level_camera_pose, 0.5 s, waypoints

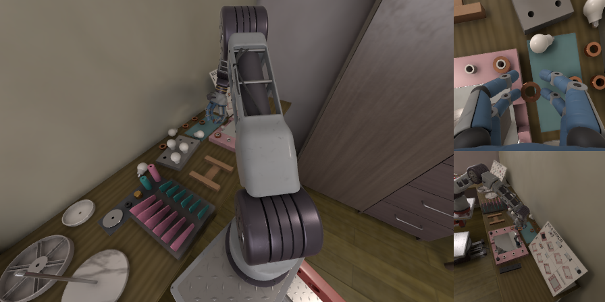R -70 486 717, -26 92 -29, -76 -1 64, 33, tips 18 -24 147, 18 24 147, -18 28 148, -18 -23 147. Base. Camera 571, 0 72 70, 100 0 0
R483622429474592471424499564033t500500500i500500500m500500500r500500500 B500500500

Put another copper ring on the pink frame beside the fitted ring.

R500622399478592467417500555033t500499500m500490497r500504498
